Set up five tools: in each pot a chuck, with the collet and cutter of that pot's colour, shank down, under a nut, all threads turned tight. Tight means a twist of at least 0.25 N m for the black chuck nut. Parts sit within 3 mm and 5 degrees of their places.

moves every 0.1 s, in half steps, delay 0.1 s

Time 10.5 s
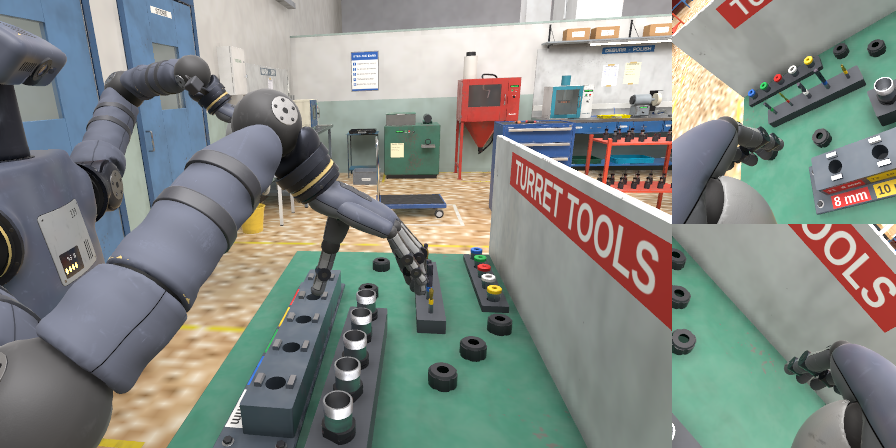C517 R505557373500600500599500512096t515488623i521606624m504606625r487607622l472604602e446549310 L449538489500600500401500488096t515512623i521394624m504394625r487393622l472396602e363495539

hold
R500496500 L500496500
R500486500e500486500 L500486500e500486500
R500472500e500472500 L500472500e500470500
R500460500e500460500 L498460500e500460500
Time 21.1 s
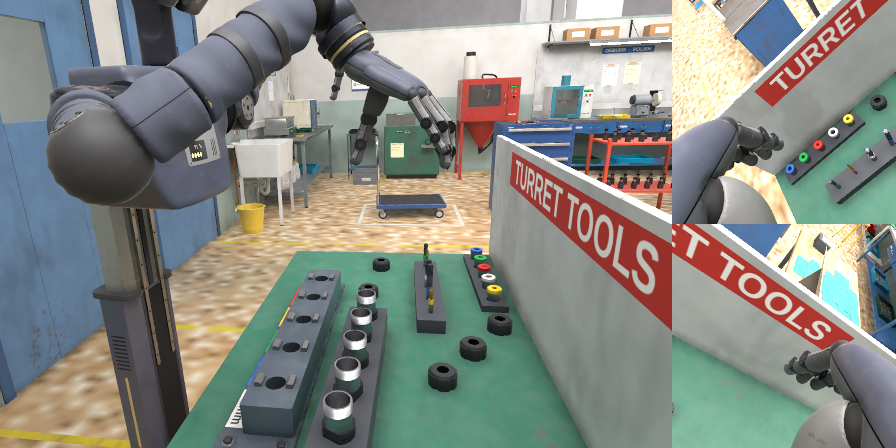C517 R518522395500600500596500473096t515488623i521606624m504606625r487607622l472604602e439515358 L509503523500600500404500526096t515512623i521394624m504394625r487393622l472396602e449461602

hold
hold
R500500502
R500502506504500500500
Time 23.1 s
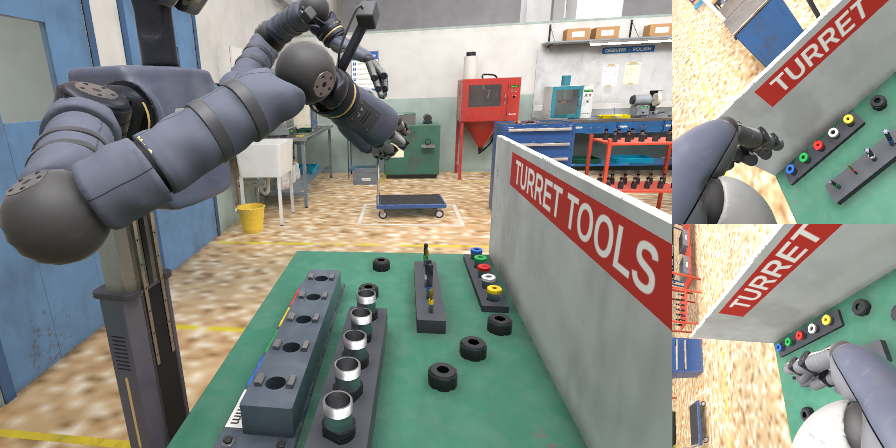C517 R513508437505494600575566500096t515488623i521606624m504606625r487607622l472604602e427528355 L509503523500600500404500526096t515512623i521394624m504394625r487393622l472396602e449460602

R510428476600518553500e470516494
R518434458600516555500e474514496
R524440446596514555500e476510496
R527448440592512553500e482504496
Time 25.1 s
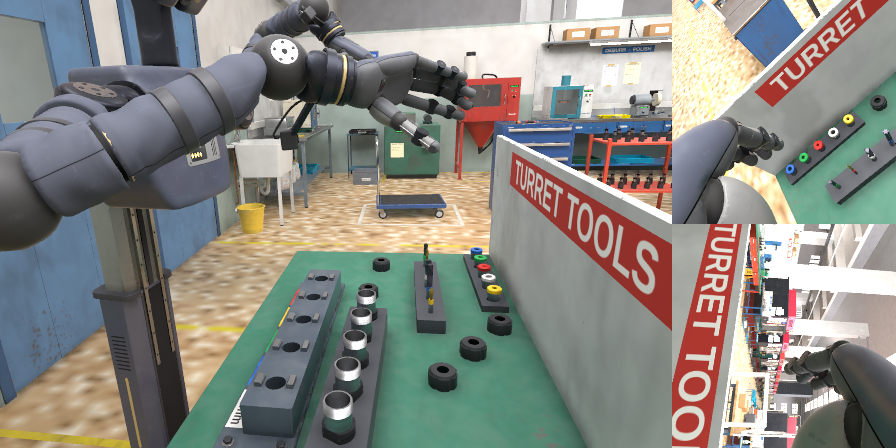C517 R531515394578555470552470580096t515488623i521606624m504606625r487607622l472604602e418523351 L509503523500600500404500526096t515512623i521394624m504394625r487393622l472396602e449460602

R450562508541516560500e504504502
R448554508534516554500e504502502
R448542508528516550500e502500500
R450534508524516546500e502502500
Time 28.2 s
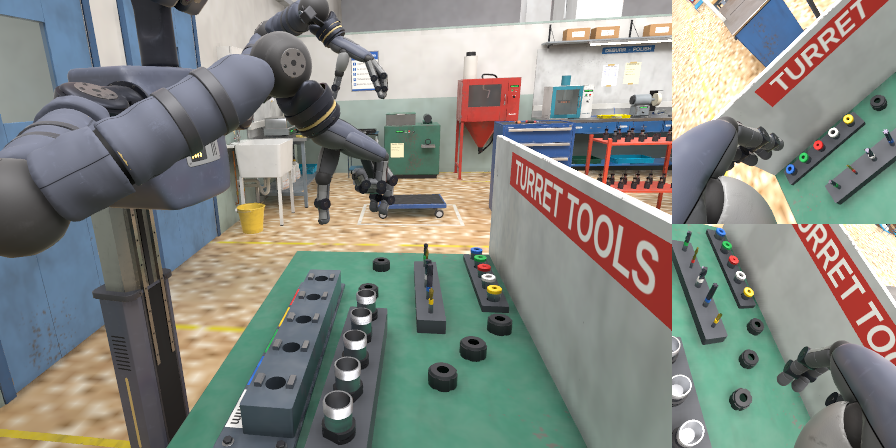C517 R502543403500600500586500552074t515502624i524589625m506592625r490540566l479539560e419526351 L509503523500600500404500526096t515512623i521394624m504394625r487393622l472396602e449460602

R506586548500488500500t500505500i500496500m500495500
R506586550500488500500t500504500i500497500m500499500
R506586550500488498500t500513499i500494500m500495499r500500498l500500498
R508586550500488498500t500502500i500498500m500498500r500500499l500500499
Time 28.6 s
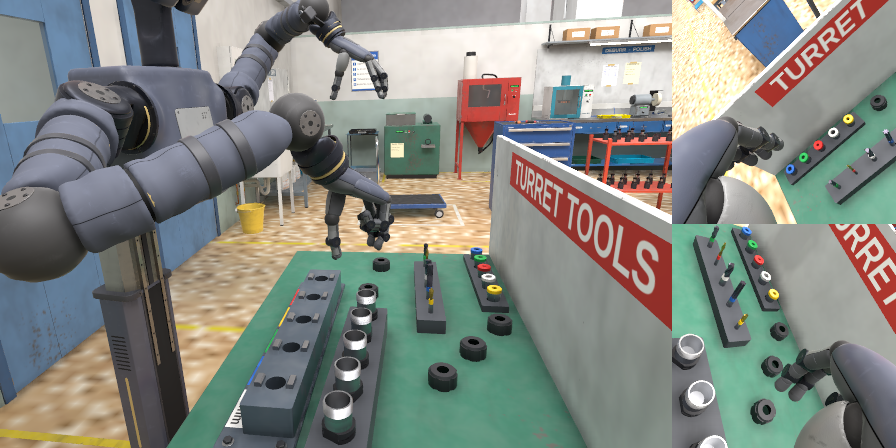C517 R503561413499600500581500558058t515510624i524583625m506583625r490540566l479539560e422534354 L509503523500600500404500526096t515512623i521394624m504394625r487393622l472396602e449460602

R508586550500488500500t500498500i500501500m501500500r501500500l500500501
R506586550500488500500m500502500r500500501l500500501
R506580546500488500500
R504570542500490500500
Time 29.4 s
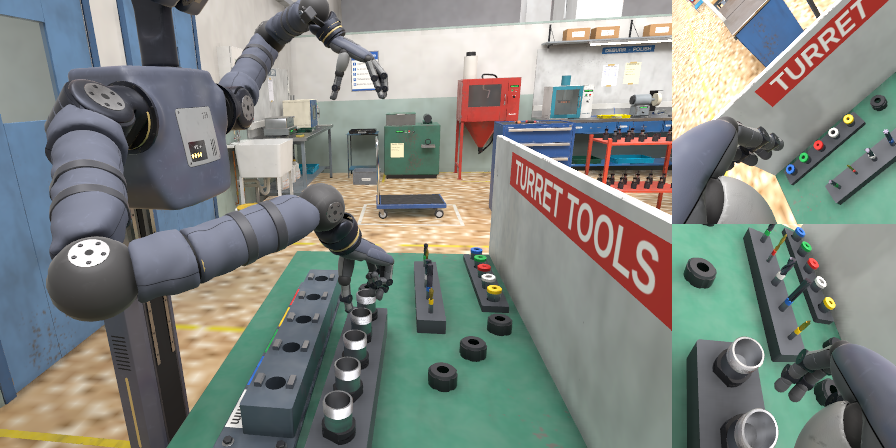C517 R506592431500600500572500570056t515512624i524583625m506582625r490540566l478539560e428549364 L509503523500600500404500526096t515512623i521394624m504394625r487393622l472396602e449460602

hold
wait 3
Lr500502500
Li501500500m501500500r500520501l501508504
Li502500500m502500500r501552487l503537506
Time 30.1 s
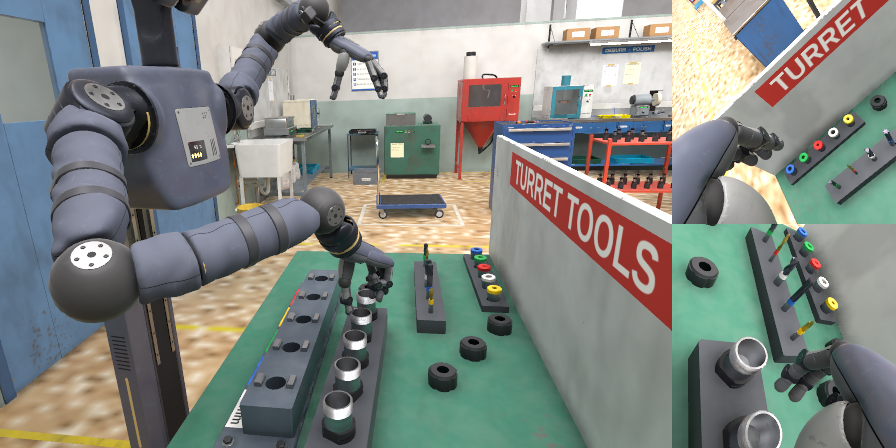C517 R506593431500600500572500570056t515512624i524583625m506582625r490540566l478539560e428550364 L509503523500600500404500526096t515512623i521394624m504394625r487394622l472396602e449460602

Li502500500r502562458l507561486
Lr502542447l506554460
Lr502515460l505527456
Lr501502486l501504473
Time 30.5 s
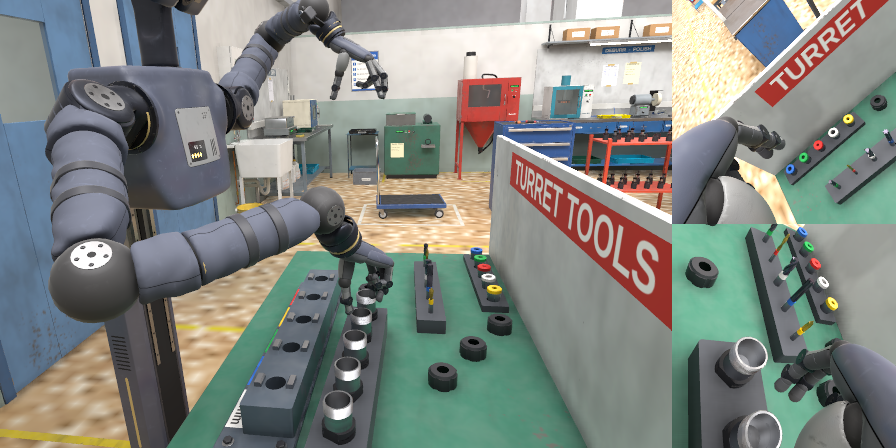C517 R506593431500600500572500570056t515512624i524583625m506582625r490540566l478539560e428550364 L509503523500600500404500526096t515512623i523394624m506394625r489459584l478457590e449460602

Lr500500498l500500491
Lr500500498
L502500504r500500498l500500498
L508500514r500500498
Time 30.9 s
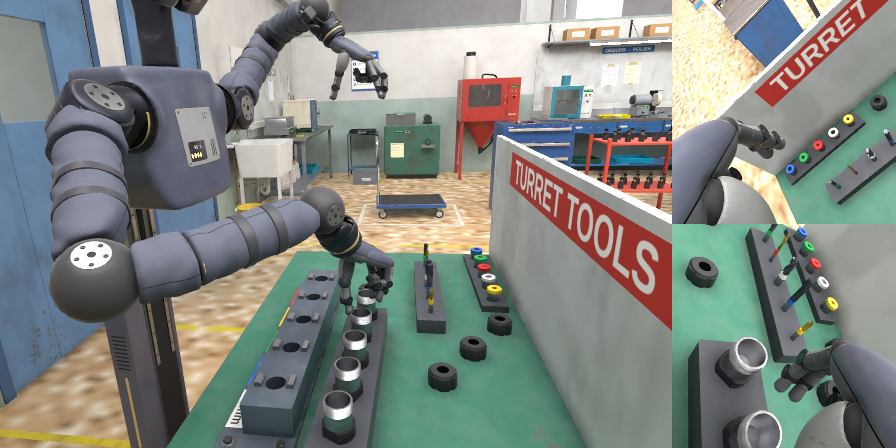C517 R506593431500600500572500570056t515512624i524583625m506582625r490540566l478539560e428550364 L509503523500600500404500526096t515512623i523394624m506394625r490460569l479462563e449460602

L516500528498500498500r500500498l500500498
L522504542496502498500l500500498e494540530
L528510556496502498500e492552536
L533518564496504498500e496566538
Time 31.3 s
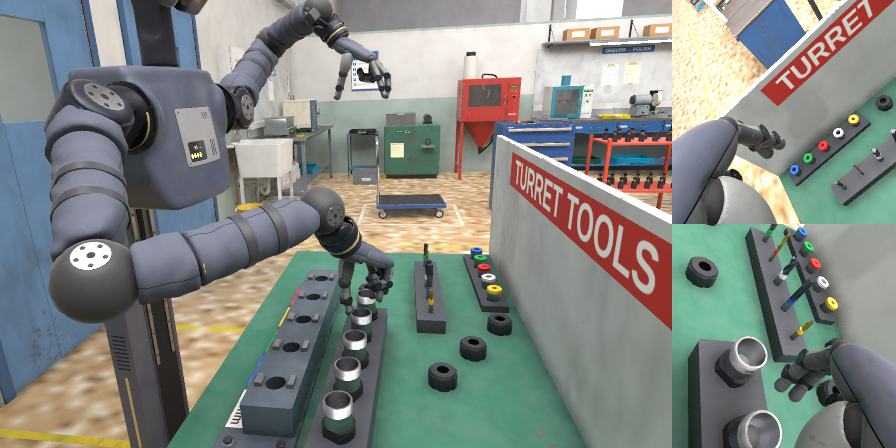C517 R506592431500600500572500570056t515512624i524583625m506582625r490540566l478539560e428550364 L513503528501600499404501527096t515512623i523394624m506394625r490460566l479461561e448466606

L537530566496506498500e500582540
L539542564494508498500e506596536
L540556556496512500500e510602532
L540570546498516502500e522606520
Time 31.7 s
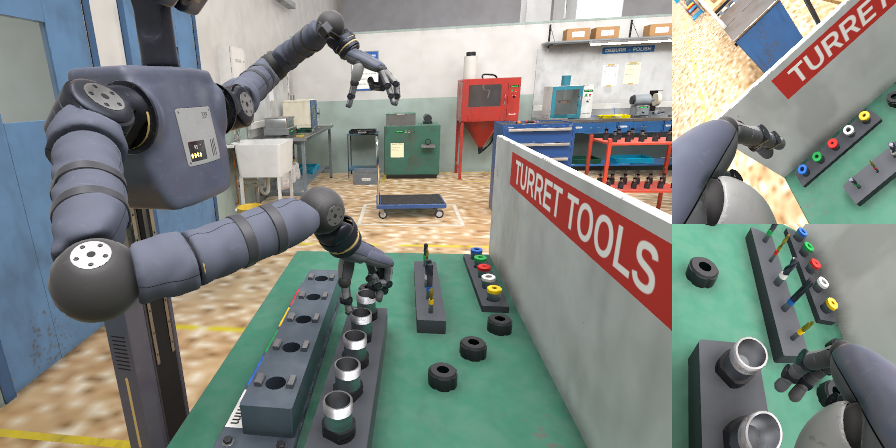C517 R506593431500600500572500570056t515512624i524583625m506582625r490540566l478539560e428550364 L520509542502600494405503531096t515512623i523394624m506394625r490460566l478461560e448483614

L538582530500522502500e530610510
L536588508500526502500e536612500
L534592488502530502500e546606486
L532592468502532500500
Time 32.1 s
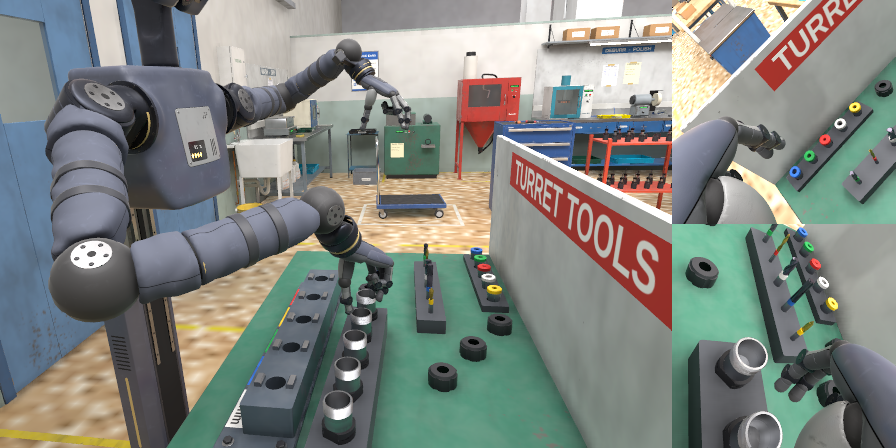C517 R506592431500600500572500570056t515512624i524583625m506582625r490540566l478539560e428550364 L528526548499600492411503546096t515512623i523394624m506394625r490460566l478461560e455507616

L528582452504534498500
L522574442506534498500
L515562438506534498500
L511552438504532496500e542548460
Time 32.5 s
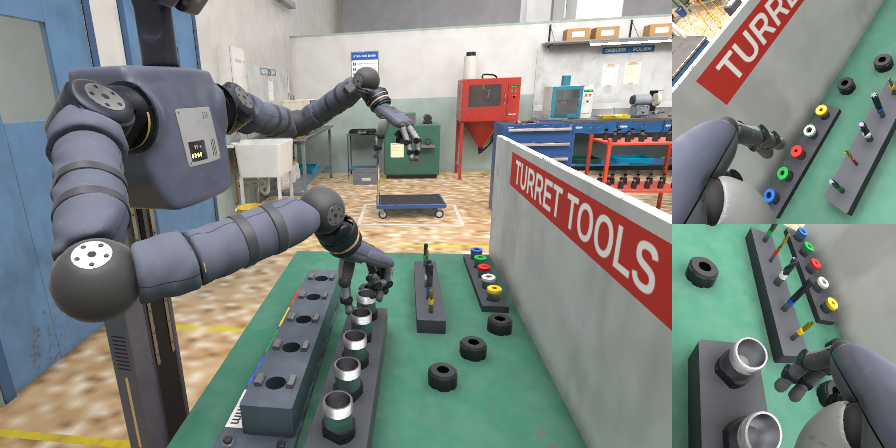C517 R506592431500600500572500570056t515512624i524583625m506582625r490540566l478539560e428550364 L534545539497600496425501566096t515512623i523394624m506394625r490460566l478461560e466527609

L508540444504528496500e536530466
L506528454504520496500e528524472
L502518470502514496500
L500510484
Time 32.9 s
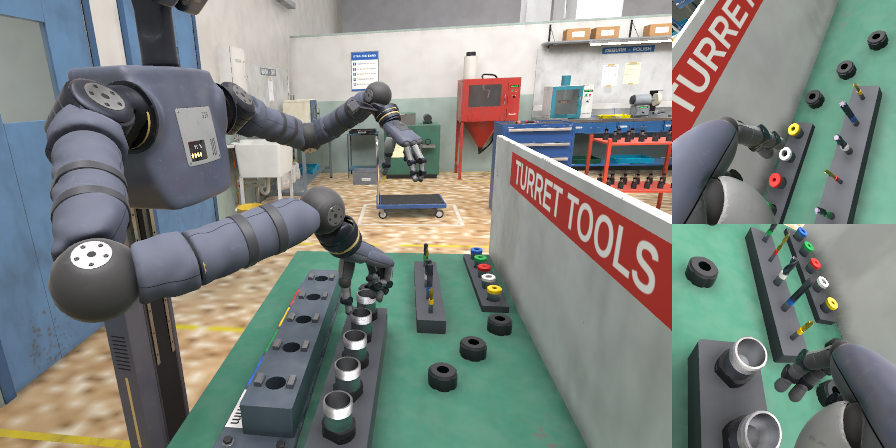C517 R506593431500600500572500570056t515512624i524583625m506582625r490540566l478539560e428550364 L537554527499600500441500580096t515512623i523394624m506394625r490460566l478461560e474536601

L500502496500502500500
hold
hold
L500500500
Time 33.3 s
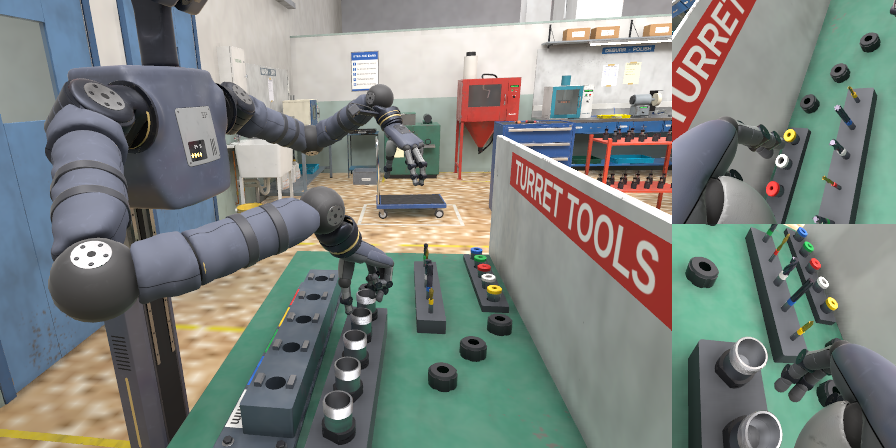C517 R506592431500600500572500570056t515512624i524583625m506582625r490540566l478539560e428550364 L537555525500600500443500582096t515512623i523394624m506394625r490460566l478461560e475537600

R500504500t500506500i500495500m500495500 L502502500502500496500t500494501i500510501m500507500
R498514498 L506508500508500486500t500488501i500515501m500512500
R498524496i500495500 L516520500514500480500t500488501i501514500m500512500
R498532496t500504500i500495500m500496500 L532536500516500478500t500487500i501511500m500512500
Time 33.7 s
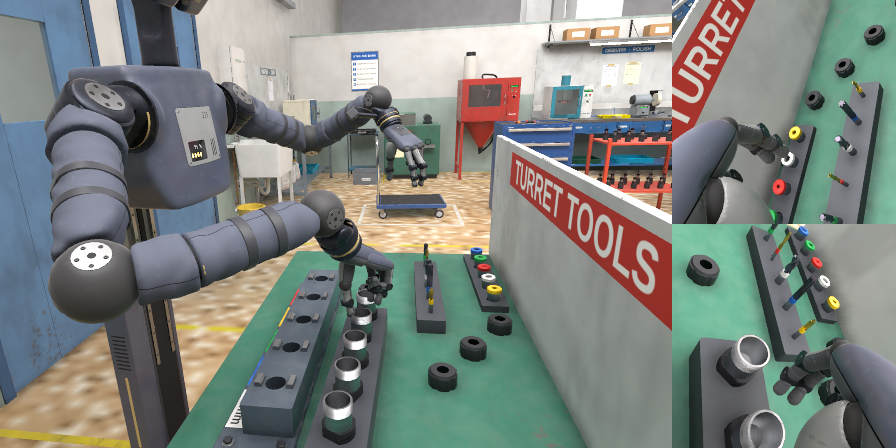C517 R506594431500600500571500570047t515516624i524578625m506578625r490540566l478539560e427550364 L538556526506600504443500582084t515504624i523407625m506403625r490460566l478461560e475537600

R500530498t500504500i500495500m500496500 L548550500516500478500t500488500i500511500m500512500
R502522500i500495500m500496500 L562562503512500482500t500488500i500506500m500512500
R502514500t500499500i500495500m500496500 L570568505508500488500t500494500i500505500m500505500
Ri500495500m500496500 L572570507t500496500m500505500
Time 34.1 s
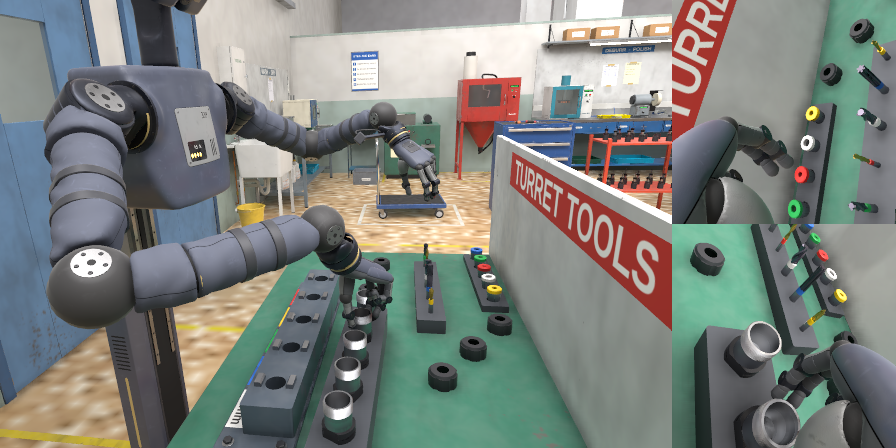C517 R506600430500600500571500570039t515519624i524572625m506574625r490540566l478539560e426552365 L550567526520597514443500582057t515489624i524418625m506417625r490460566l478461560e476541597

Ri500495500m500496500 L574570507t500498500i500502500m500501500
R500500500i500495500m500496500 L574570507t500499500m500502500
Ri500500499m500496500 L574568507t500496500i500503500m500502500
Ri500501500m500496501 L574568507t500499500i500501500m501501500
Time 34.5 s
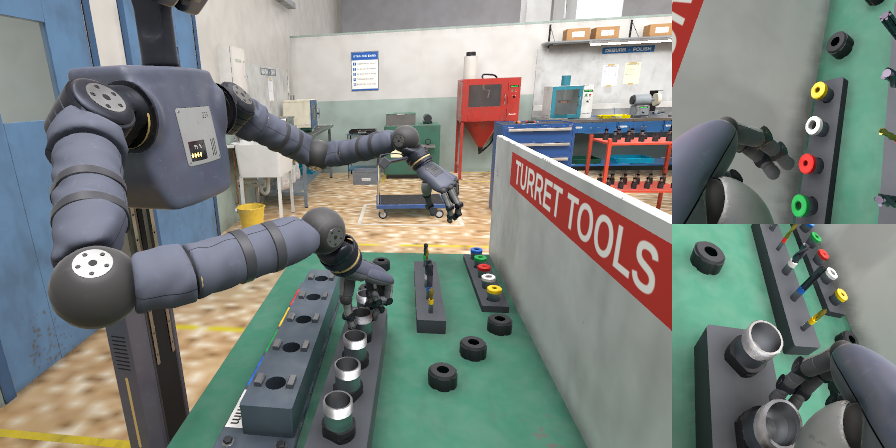C517 R506600431500600500571500570036t515517624i524568626m506569625r490540566l478539560e426553365 L566583528521597515443500582053t515487624i524420625m506419625r490460566l478461560e480548589

Rm500496500 L574568505
Rt500503500m501500500 L572570505i500499500
R498496500t501510499i499496499m500497498r500500498l500500499 L570566507
R498484500t501512498r500500497l501500497 L562558505
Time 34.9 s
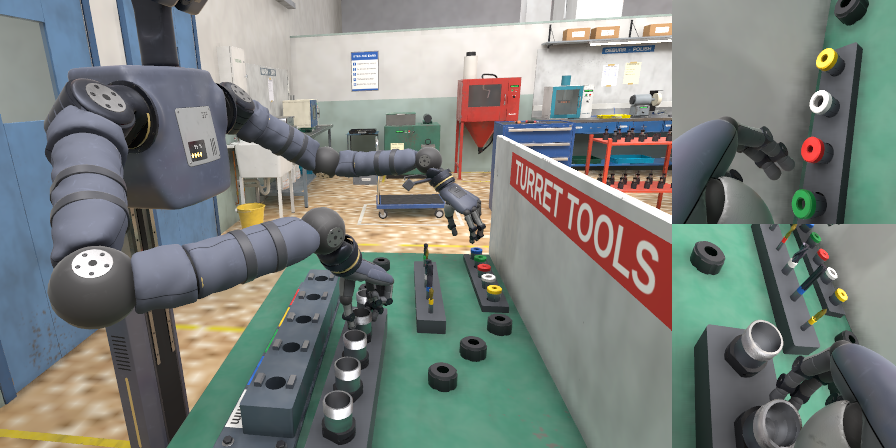C517 R506600431500600500572500570036t515517624i524569626m506567626r490540566l478539560e426553365 L581598529521597515444500583051t515486624i524421625m507420625r490460566l478461560e487552577

R500464500t501509499i499496499m500496498 L550546504
R500436500t500511498i499494499m500493498r500500497l501501497e514472488 L534530504
R498418502t500513498i499492499m500492498r500500497l501501497 L520516502
R494422504t500510498i500494499m500495499
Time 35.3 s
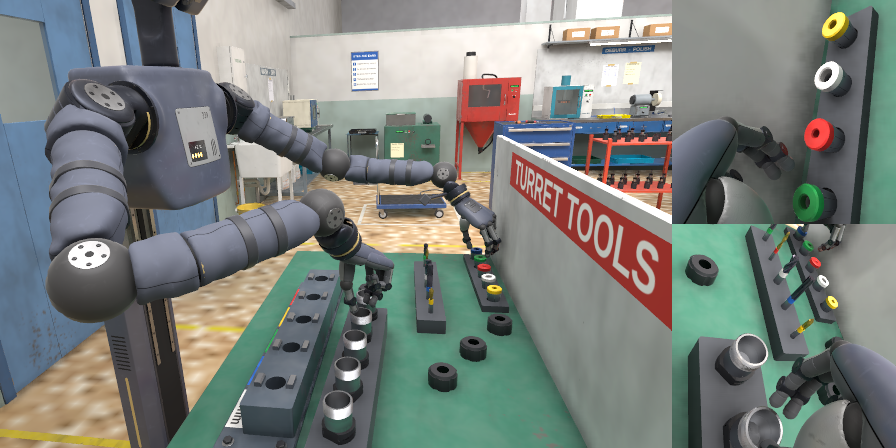C517 R506591430500600500572500570021t516527623i523564625m506562624r490540562l479540556e427550364 L591607530521597514444500583051t515486624i524421625m507420625r490460566l478461560e493552565

R486438508t501508498i500495499m500496499r500500497l500500498
R472464514500498502500t500498502i501499501m500499502r500500505l500499505 L500498502
R478488512t499497502i501500501
Rt499498502i501499501m500499502
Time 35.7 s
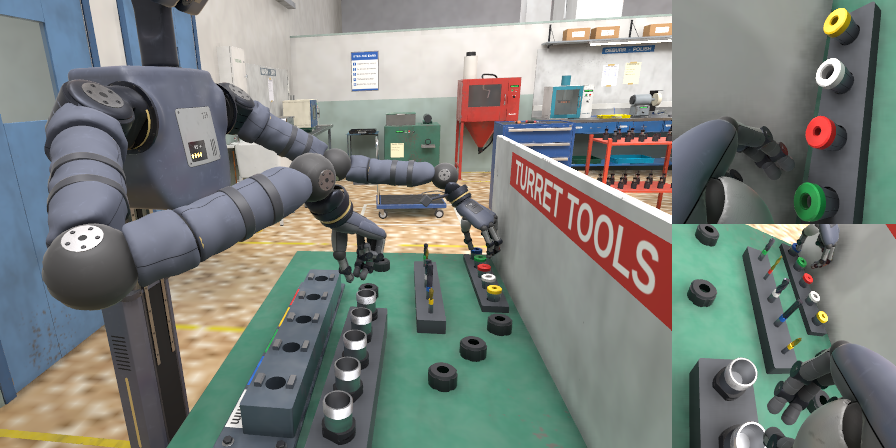C517 R502580433500600500571500570011t516533623i523560625m506558624r490540563l479539557e429545362 L591607530521597514444500583051t515486624i524421625m507420625r490460566l478461560e494551564

Rt500503501i500496501m500496501
R500500500i500496500m500495500
Rt500504500i500495500m500495500
Rt500505500i500494500m500495500
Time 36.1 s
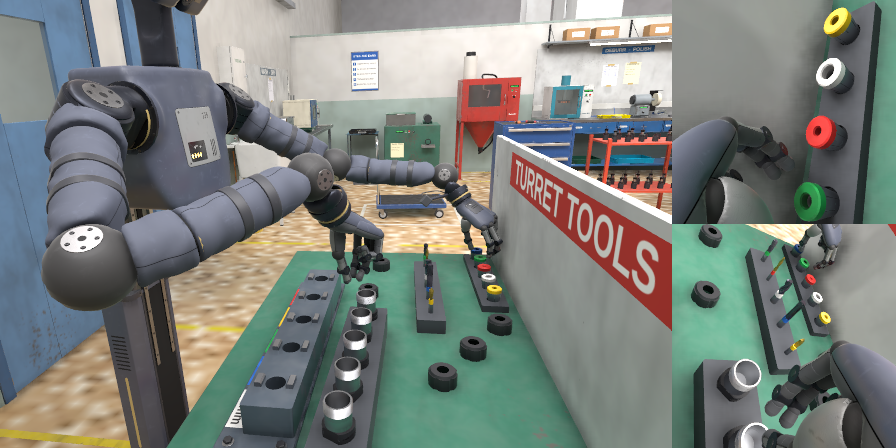C517 R502580433500600500571500570007t515534624i524557625m506555625r490540566l479539560e428545362 L591607530521597514444500583051t515486624i524421625m507420625r490460566l478461560e494552564

R500500500t500505500i500495500
R500502500t500497500i500504500m500508500
R504512498t500487500i500514500m500518500
R508524496t500479500i500521501m500521500
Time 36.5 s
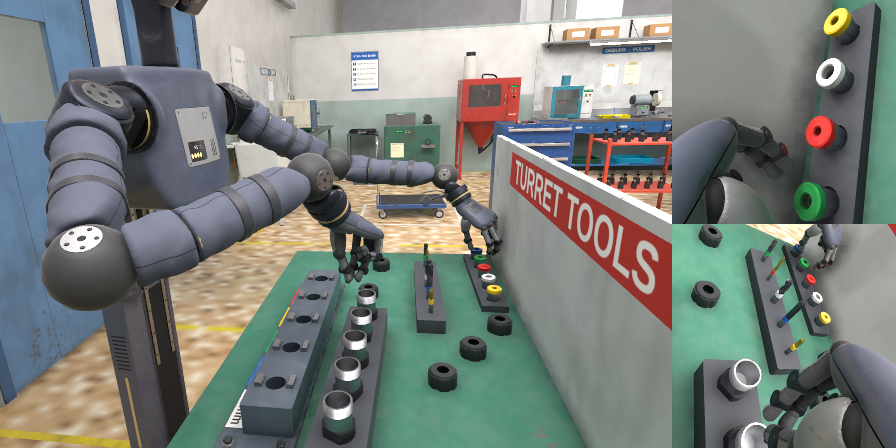C517 R502580433500600500571500570004t515536624i524554626m506555626r490540566l479539560e428545362 L591607530521597514444500583051t515486624i524421625m507420625r490460566l478461560e494552564

R514540492t500478500i500520500m500520500
R518552490i500517500m500516500
R516548492i500511499
R510534494500502498500
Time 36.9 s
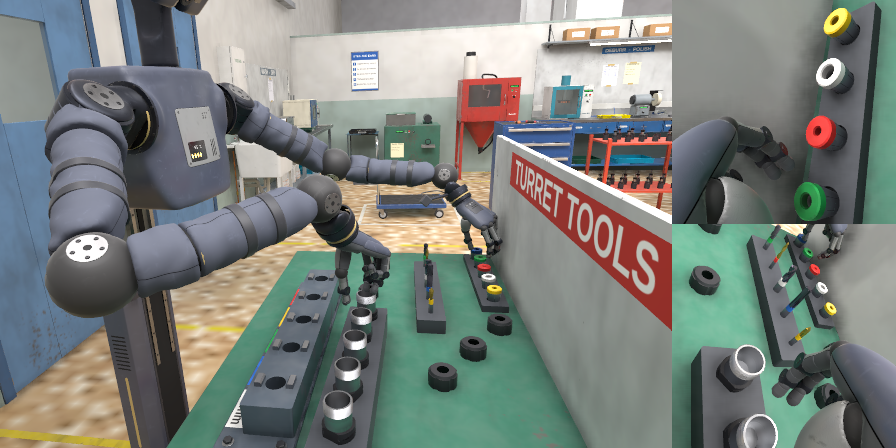C517 R505590431499600500571500570051t515513625i524579626m506580626r490540566l479539560e428548363 L591607530521597514443500583051t515486624i524421625m507420625r490460566l478461560e494552564

R504516498 L500500500
R500504500
hold
hold
hold
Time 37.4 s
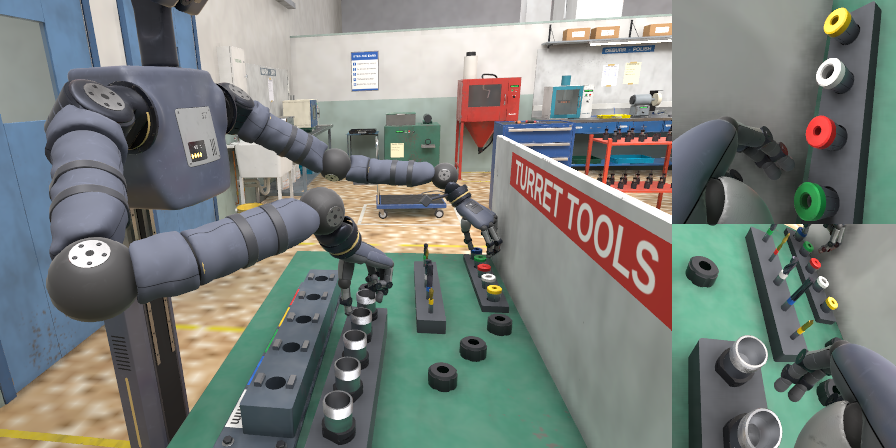C517 R506593431500600500571500570056t515511624i524582625m506583626r490540566l479539560e427549364 L591607530521597514443500583051t515486624i524421625m507420625r490460566l478461560e494551564

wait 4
R500510500t500506500i500495500m500495500
R500522500
R500530500t500506500i500495500m500495500
R500530500t500504500i500495500m500494500
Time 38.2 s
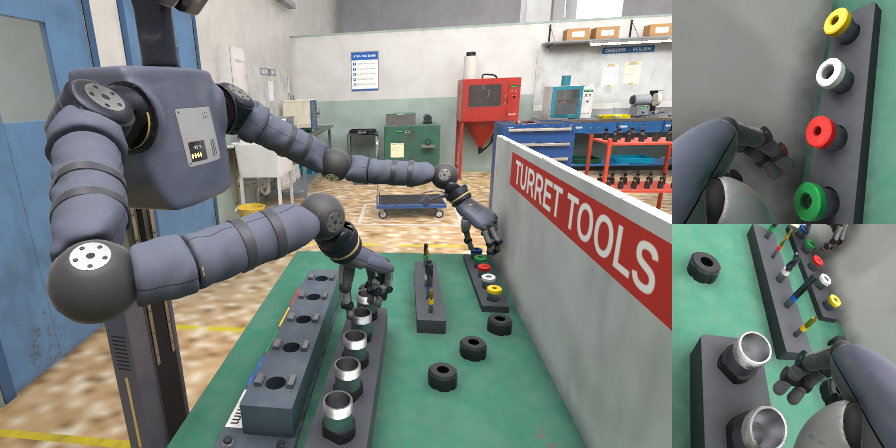C517 R506596431500600500571500570047t515516624i524578625m506578626r490540566l479539560e427550364 L591607530521597514444500583051t515486624i524421625m507420625r490460566l478461560e494551564

R500524500t500504500i500495500m500494500
R500516502t500499500i500495500m500494500
R500508502i500495500m500494500
Ri500495500m500494500
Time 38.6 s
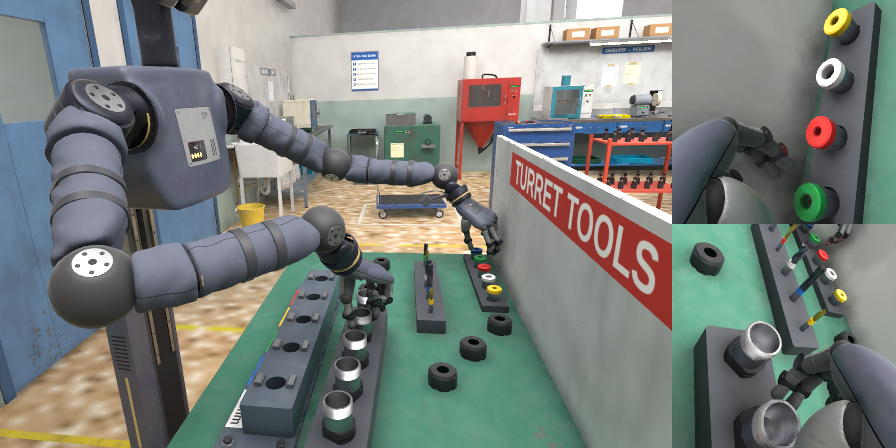C517 R506600431500600500571500570040t515517625i524572625m506572626r490540566l479539560e426552365 L591607530521597514444500583051t515486624i524421625m507420625r490460566l478461560e494551564

Ri500495500m500494500
Ri500495500m500494500
Ri500495500m500494500
Rt500503500i500499500m500498499
Rt500513498i499496498m500495497r500500499l500500499
